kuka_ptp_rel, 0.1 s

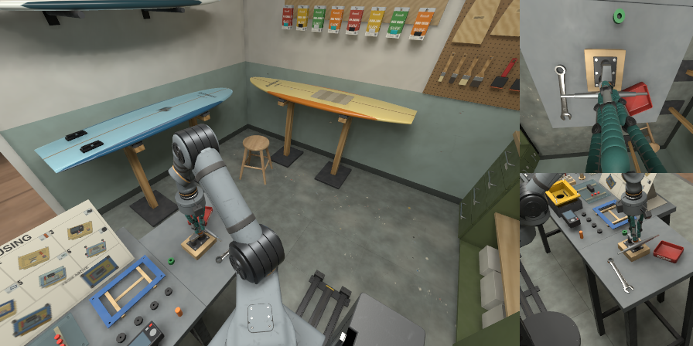R joints 50 -37 42 105 -10 38 -156, 528 -202 103, 1 0 -100, 72 69 0, 16. Torso joints 827. Base. Camera -9 99 852, 46 -63 -63, -81 -59 0

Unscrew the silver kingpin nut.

PTP_REL {A1 -0.03, A2 0.01, A3 -0.05, A4 0.11, A5 -0.03, A6 -0.14, A7 0.46}
GRIP(26.2)
